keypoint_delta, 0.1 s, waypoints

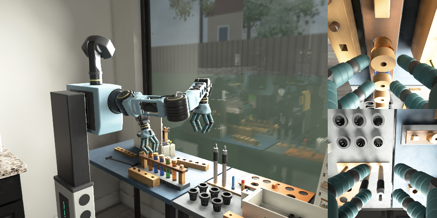R 182 333 1261, 0 100 0, -71 -1 71, 28, tips 18 -23 131, 19 22 131, -19 22 131, -19 -22 131. L -81 521 1487, 26 93 -25, 71 -1 70, 32, tips 19 25 131, 19 -23 131, -19 -17 129, -19 17 129. Base. Camera 673, 0 18 98, 100 2 0

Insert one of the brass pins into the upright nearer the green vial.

R500499500502501497496501504t500499500i500500500m500500500r500499500 L500490500503500503497500497t500500500i500499500m500492501r500508502 B501501500
